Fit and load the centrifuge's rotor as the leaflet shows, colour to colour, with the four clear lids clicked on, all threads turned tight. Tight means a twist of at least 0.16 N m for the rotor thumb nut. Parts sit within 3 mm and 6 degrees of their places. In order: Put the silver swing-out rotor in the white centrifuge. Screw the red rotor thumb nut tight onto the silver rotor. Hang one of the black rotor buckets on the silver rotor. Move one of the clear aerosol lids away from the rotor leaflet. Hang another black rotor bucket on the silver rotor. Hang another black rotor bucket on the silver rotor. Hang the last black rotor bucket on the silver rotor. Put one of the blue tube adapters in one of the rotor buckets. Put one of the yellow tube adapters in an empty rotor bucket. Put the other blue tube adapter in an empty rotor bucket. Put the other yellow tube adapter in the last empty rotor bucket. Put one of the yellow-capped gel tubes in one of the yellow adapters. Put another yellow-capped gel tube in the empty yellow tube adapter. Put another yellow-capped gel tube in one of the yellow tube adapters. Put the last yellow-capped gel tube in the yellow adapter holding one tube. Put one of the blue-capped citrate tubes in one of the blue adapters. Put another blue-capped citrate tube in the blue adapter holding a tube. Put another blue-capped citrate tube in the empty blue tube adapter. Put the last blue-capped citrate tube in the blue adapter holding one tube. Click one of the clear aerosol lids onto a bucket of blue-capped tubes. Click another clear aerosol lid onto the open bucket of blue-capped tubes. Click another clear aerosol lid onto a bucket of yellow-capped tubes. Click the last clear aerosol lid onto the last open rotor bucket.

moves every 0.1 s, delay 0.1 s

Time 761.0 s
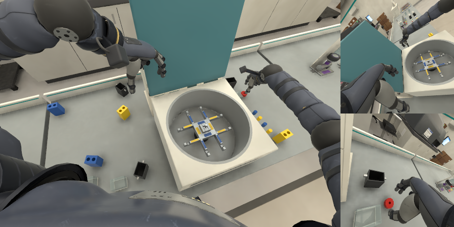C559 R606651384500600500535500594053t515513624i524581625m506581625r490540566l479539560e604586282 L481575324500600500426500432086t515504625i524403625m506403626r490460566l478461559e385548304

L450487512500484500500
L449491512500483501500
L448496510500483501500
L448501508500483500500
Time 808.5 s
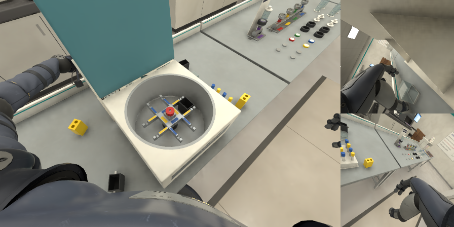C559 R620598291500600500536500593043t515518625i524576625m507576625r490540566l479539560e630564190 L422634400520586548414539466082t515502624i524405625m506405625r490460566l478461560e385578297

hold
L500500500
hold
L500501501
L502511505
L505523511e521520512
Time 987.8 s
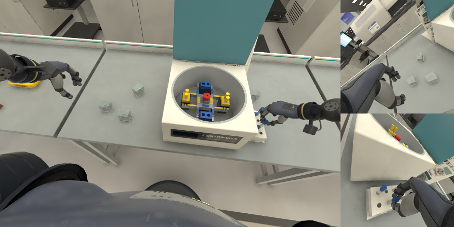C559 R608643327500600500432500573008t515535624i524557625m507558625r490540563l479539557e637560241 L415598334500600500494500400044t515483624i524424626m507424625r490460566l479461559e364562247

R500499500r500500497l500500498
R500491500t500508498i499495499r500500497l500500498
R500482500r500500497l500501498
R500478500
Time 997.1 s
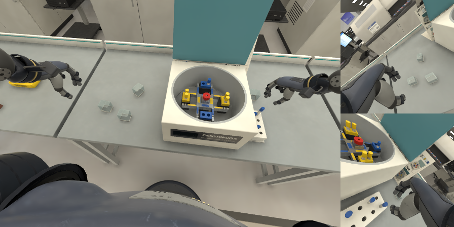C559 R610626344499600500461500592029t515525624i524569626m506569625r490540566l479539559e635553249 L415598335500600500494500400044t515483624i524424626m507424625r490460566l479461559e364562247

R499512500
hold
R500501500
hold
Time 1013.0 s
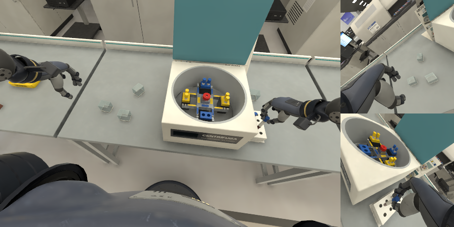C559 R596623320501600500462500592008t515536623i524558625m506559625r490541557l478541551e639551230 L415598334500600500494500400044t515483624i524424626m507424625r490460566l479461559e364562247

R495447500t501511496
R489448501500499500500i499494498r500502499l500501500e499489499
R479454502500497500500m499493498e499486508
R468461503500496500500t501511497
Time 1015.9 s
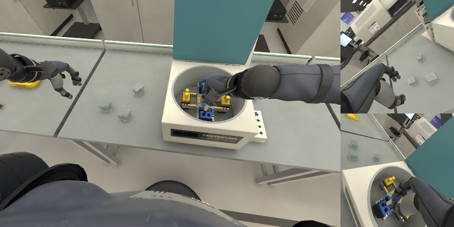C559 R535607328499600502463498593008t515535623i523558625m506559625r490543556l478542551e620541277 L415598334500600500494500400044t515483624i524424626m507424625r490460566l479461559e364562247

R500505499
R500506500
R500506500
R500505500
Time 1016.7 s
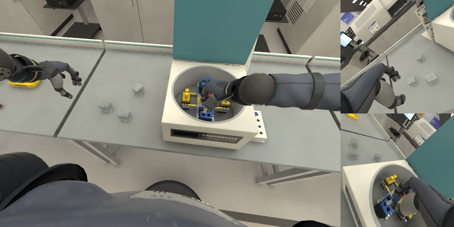C559 R535612328499600503463497593008t515535623i523558625m506559625r490543556l478542551e620544277 L415598334500600500494500400044t515483624i524424626m507424625r490460566l479461559e364562247

R500505500
R500505500
R500506500
R500506499
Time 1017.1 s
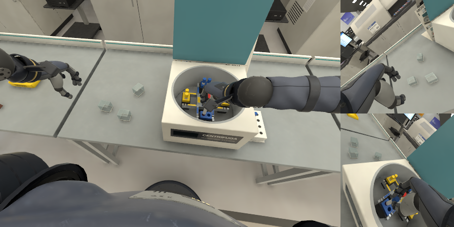C559 R535614328499600503463497593008t515535623i523558625m506559625r490543556l478542551e619545278 L415598334500600500494500400044t515483624i524424626m507424625r490460566l479461559e364562247

R500505499
R501505500
R501506500
R500506500
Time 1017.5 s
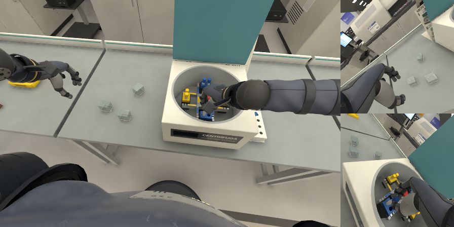C559 R535616328499600503463497593008t515535623i523558625m506559625r490543556l478542551e619547278 L415598334500600500494500400044t515483624i524424626m507424625r490460566l479461559e364562247

R500505500
R500505500
R500505500
R500505499
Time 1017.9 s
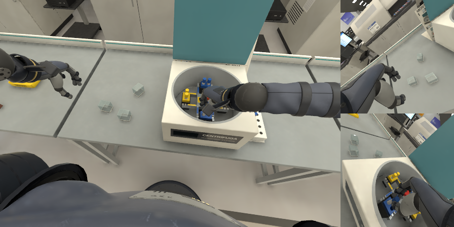C559 R535619328499600503463497593008t515535623i523558625m506559625r490543556l478542551e619549278 L415598334500600500494500400044t515483624i524424626m507424625r490460566l479461559e364562247

R500506500
R500506500
R500505500e499501501
R500505500e500499501
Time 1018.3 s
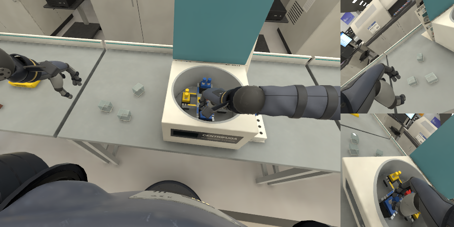C559 R535622327499600503463497593008t515535623i523558625m506559625r490543556l478542551e619551279 L415598334500600500494500400044t515483624i524424626m507424625r490460566l479461559e364562247

R500505500
R500505500
R500505500
hold
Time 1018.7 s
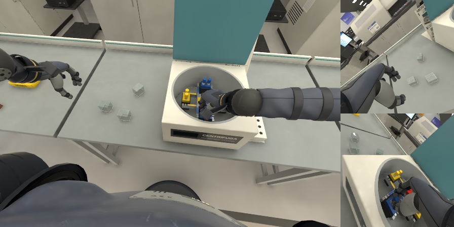C559 R535624328499600503463497593008t515535623i523558625m506559625r490543556l478542551e619551279 L415598334500600500494500400044t515483624i524424626m507424625r490460566l479461559e365562247

R501502499
Rt500512497
hold
R500501500t500509497i500497499m500496498
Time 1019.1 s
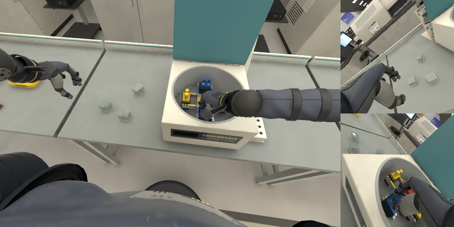C559 R535624328499600503463497593008t515535623i523558625m506559625r490543556l478542551e619552279 L415598335500600500494500400044t515483624i524424626m507424625r490460566l479461559e365562247

R500500500t500503499i500499500m500498500
R500499500t500499500i500501500m500501500
R500498500t500497500i499502500m500502500
R501495500t500496500i500503500m500503500
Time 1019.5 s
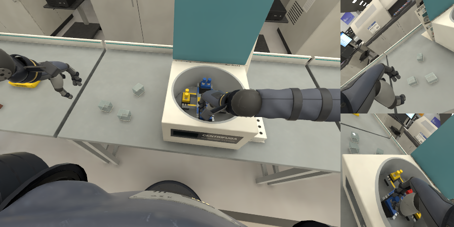C559 R535624328499600503463497593010t515535624i524559625m506560625r490543556l478542551e619552279 L415598334500600500494500400044t515483624i524424626m507424625r490460566l479461559e365562247

R501487500t500496500i500504500m500504500
R503479500t500494500i500507500m500507500r500498504l501498502
R515474501500504500500t500494500i500506500r500499503l500499503
R529473502500507500500i500505500r500498506l501498506
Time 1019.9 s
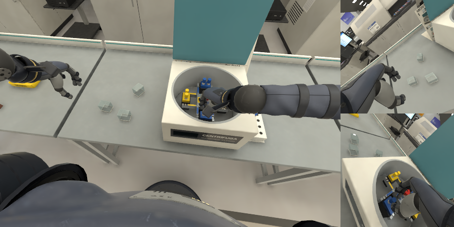C559 R536619328499600503463497593020t515530624i524564625m506565625r490543557l478541551e620549278 L415598334500600500494500400044t515483624i524424626m507424625r490460566l479461559e364562247

R541476503499507500500r500499504l500499504e521482468
R548481504499506500500r500500504e523485462
R552487505499504500500r500500502l500500502e522492459
R553492506499503499500r500500502e518496461
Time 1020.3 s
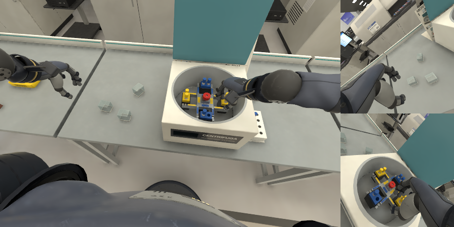C559 R552608329499600502472497596028t515526624i524569625m506569625r490541563l478539557e628542265 L415598334500600500494500400044t515483624i524424626m507424625r490460566l479461559e364562247

R553497507r500500502l501500502
R553501508499502500500r500500502
R553506510499503500500r500499501
R551513512500504499500r500499501l500500501
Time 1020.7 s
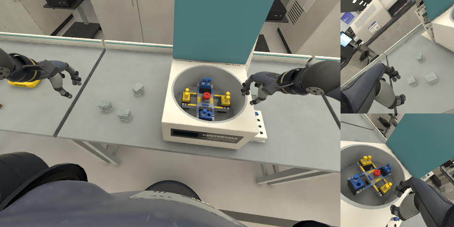C559 R576606332499600501476499597028t515525624i524569625m506569625r490541565l479539559e635541249 L415597334500600500494500400044t515483624i524424626m507424625r490460566l479461559e365562247

R545523513500506499500e502505494
R538532512499507500500
R523538509499505500500
R510541504
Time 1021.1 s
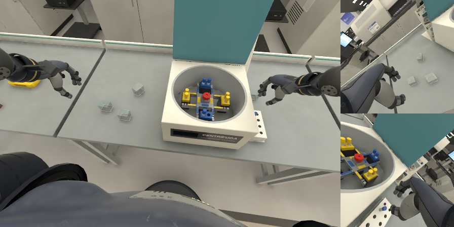C559 R596615337499600500484500599028t515525624i524569625m506569625r490540566l479539560e636544245 L415597335500600500494500400044t515483624i524424626m507424625r490460566l479461559e364562247

R502533501
R500524499
R499513499
R500505500
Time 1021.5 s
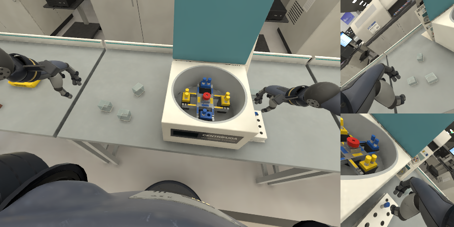C559 R598630338499600500486500599028t515525624i524569625m506569625r490540566l479539560e635550248 L415597334500600500494500400044t515483624i524424626m507424625r490460566l479461559e364562247

hold
R500500500
hold
hold
R501512497500501499500
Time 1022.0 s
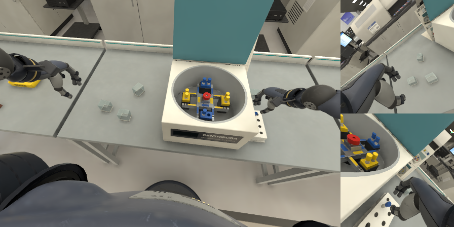C559 R598632338500600500486500599028t515525624i524569625m506569625r490540566l479539560e635550249 L415597334500600500494500400044t515483624i524424626m507424625r490460566l479461559e364562247

R502524495
R501525496
R501519499e498506505
R500511500e499502503
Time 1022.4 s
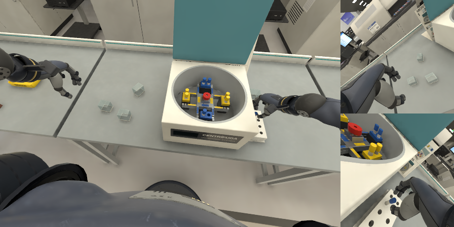C559 R599640337500600500487500599028t515525624i524569625m506569625r490540566l479539560e635554250 L415597334500600500494500400044t515483624i524424626m507424625r490460566l479461559e364562247

Re499500503
R500501500
R500500500
hold
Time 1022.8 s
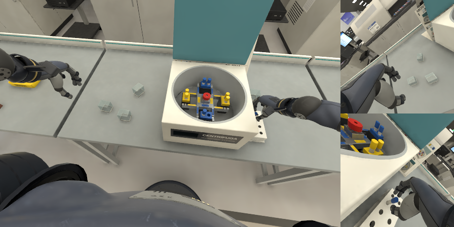C559 R599643337500600500487500599028t515525624i524569625m506569625r490540566l479539560e635554251 L415598334500600500494500400044t515483624i524424626m507424625r490460566l479461559e365562247

hold
R499500500t500502500i500497500m500496500
R499501500t500510500i500489500m500488500
R499501500
Rt500508501i500496500m500495500
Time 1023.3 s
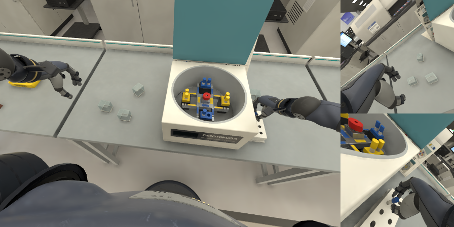C559 R599643337500600500487500599016t515531624i524562625m506561626r490540566l479539560e634555251 L415598334500600500494500400044t515483624i524424626m507424625r490460566l479461559e364562247

Rt500498500i500499500
Rt501502499i500499500m500497499r500500499l500500499
Rt501506497i499496499m500494497r500500497l500500497
Rt501511496i499495498m499494497l501500497
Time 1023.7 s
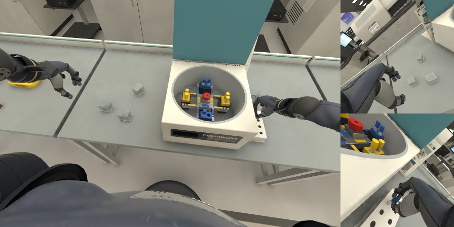C559 R598643337500600500487500599011t515533624i524559625m506558625r490540566l478539559e634555251 L415598334500600500494500400044t515483624i524424626m507424625r490460566l479461559e364562247

Rr500500497
R500500500t500511497i499495498m500494498r500500497l501501498
R500499500t500507498i500496499m500495498l501500498
R500491500r500500497l500500498
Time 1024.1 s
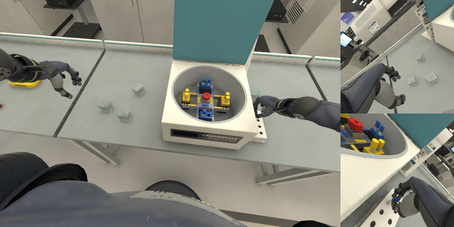C559 R598643337500600500487500599008t515534623i523558625m506557625r490540562l479540556e634555251 L415598334500600500494500400044t515483624i524424626m507424625r490460566l479461559e364562247

R500482500m500495498l500500498
R500477500r500501497l500500498
R499474500
R500468500i499497499r500501498l500501498
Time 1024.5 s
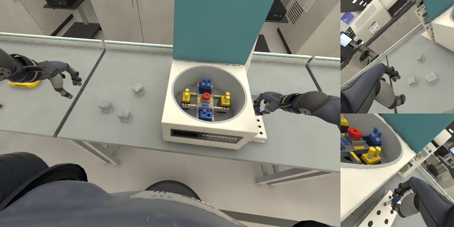C559 R598635337500600500487500599008t515534623i524557625m507557625r490541558l479540553e635552249 L415598334500600500494500400044t515483624i524424626m507424625r490460566l479461559e364562247

R500461500
R499454499e503483487
R497449498r499501499l500501499e502484489
R493448494500501500500e502485487
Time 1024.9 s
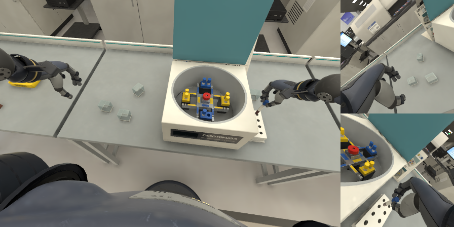C559 R598617337500600500487500599008t515534623i524557625m507557625r490541557l478541552e636546244 L415598334500600500494500400044t515483624i524424626m507424625r490460566l479461559e364562247

R488451489500502500500t500509498i499496499r499501499e502486486
R481456483500503500500
R474462478499504501500m499494498r500501499
R466470477499505500500t500511496i499495498
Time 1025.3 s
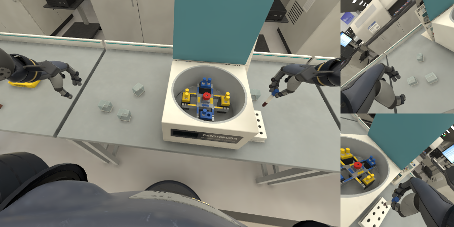C559 R592596331500600501490499600008t515534624i524557625m507557625r490542556l478542551e637541239 L415598334500600500494500400044t515483624i524424626m507424625r490460566l479461559e364562247

R459477479500505500500m499493497
R453486485500505500500t500513496i499494498m500492497
R450493491499505500500t500512496e488480536
R448501497499505500500e481478547
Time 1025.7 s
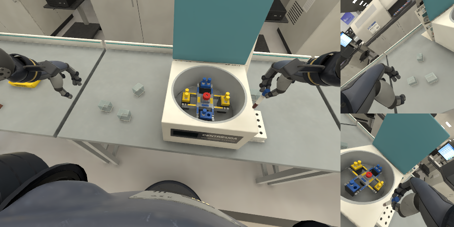C559 R573588323500600501498499600007t515535624i524557625m506557626r490543556l478542551e636536243 L415597335500600500494500400044t515483624i524424626m507424625r490460566l479461559e364562247

R447507501500505500500
R450514505500506501500
R454520509500507501500
R463526512500507500500e467502549
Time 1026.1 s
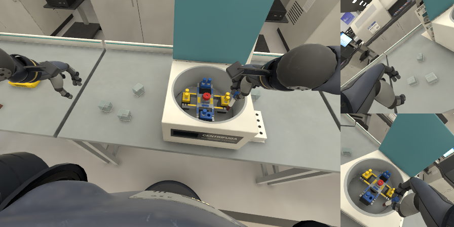C559 R551592324500600500507500600007t515535624i524557625m506557626r490543556l478542551e626529265 L415598334500600500494500400044t515483624i524424626m507424625r490460566l479461559e365562247

R472528512500506500500t499508498i499496499m500494497e470507539
R485526508
R495521503
R501513500i499497499
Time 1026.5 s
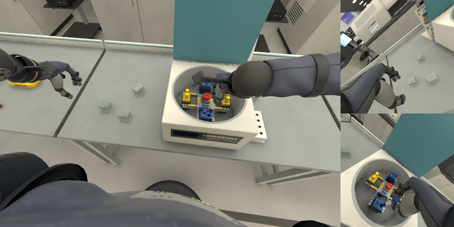C559 R541603328501600500513500599008t515533624i524556625m507557625r490543556l478542551e613532282 L415598334500600500494500400044t515483624i524424626m507424625r490460566l479461559e365562246

R501505499
R500501499
hold
hold
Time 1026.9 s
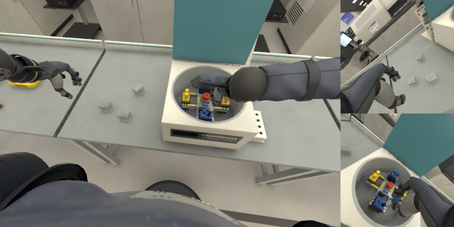C559 R540606328500600500513500599008t515533624i524556625m507557625r490543556l478542551e613535283 L415598334500600500494500400044t515483624i524424626m507424625r490460566l479461559e364562247

hold
R501500500
R501501500
R500503500501500500500
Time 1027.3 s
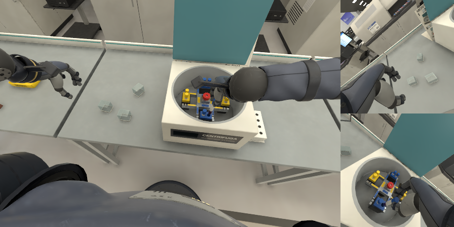C559 R541606328500600500513500599008t515533624i524556625m507557625r490543556l478542551e613535283 L415598334500600500494500400044t515483624i524424626m507424625r490460566l479461559e364562247

R499504500
R499504499501500501500
R500504500
R501505500
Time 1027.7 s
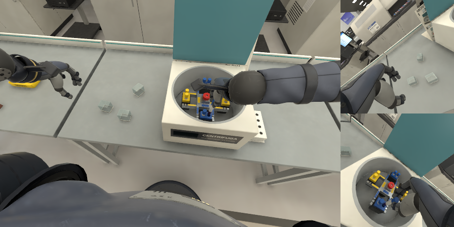C559 R540608328499600502513499599008t515533624i524556625m507557625r490543556l478542551e613536283 L415598334500600500494500400044t515483624i524424626m507424625r490460566l479461559e365562247

R501505500
R500505500
R500506500
R500506500
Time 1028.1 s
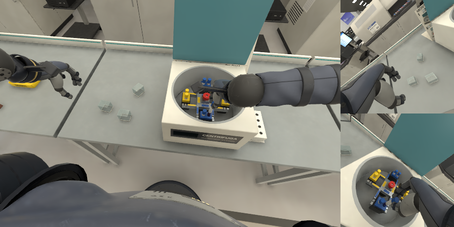C559 R540610328499600502513499599008t515533624i524556625m507557625r490543556l478542551e613538284 L415598334500600500494500400044t515483624i524424626m507424625r490460566l479461559e364562247

R500505499
R500505499
R500505500
R500505500e497500502
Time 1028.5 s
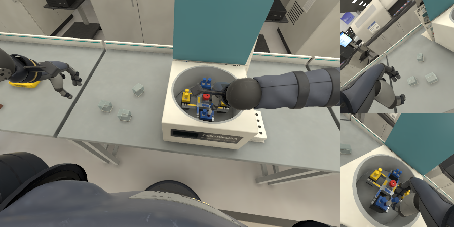C559 R541612328499600501513499599008t515533624i524556625m507557625r490543556l478542551e613539284 L415598334500600500494500400044t515483624i524424626m507424625r490460566l479461559e364562247

R500505500
R500505500
R500506500
R500506500
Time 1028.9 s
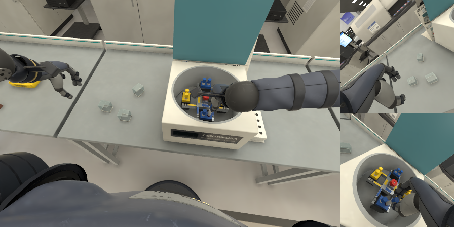C559 R541615328499600502513499599008t515533624i524556625m507557625r490543556l478542551e613540285 L415598334500600500494500400044t515483624i524424626m507424625r490460566l479461559e365562247

R500506500
R500505500
R500505500
R500505499
